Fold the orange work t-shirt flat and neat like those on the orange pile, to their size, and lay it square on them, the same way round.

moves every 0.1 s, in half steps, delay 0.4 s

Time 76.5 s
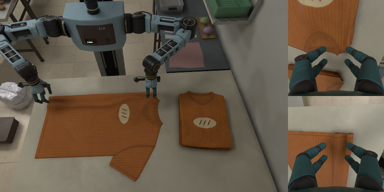C559 R364730387501600492494508600046t518469631i519531631m481531631r481468631e312672450 L513729395501600492494508600047t519532631i519468631m481469631r481531631e563670458

R504490443506500501500 L504488443
R502492452504500499500e529482455 L502492452504500499500
R501494467 L501496467
R500496483500500500500
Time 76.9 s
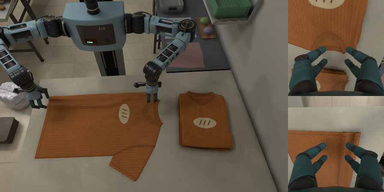C559 R364726376500600497494503600046t518469631i519531631m481531631r481468631e316668439 L514726385500600497494503600047t519532631i519468631m481469631r481531631e559666449

hold
hold
L501498502
hold
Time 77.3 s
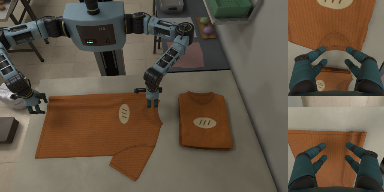C559 R365725369500600500494500600046t518469631i519531631m481531631r481468631e321666432 L514725377500600501494500600047t519532631i519468631m481469631r481531631e556665442

R501500502 B501500500
B508500500
B521500500
B533500500
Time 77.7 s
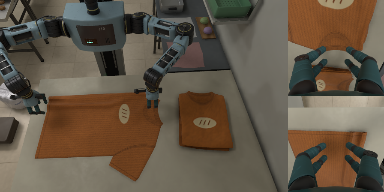C559 R365725368500600500494500600046t518469631i519531631m481531631r481468631e321665432 L514725377500600500494500600047t519532631i519468631m481469631r481531631e555665441

B539500500
B537500500
B528500500
L498494511498500501500 B514500500
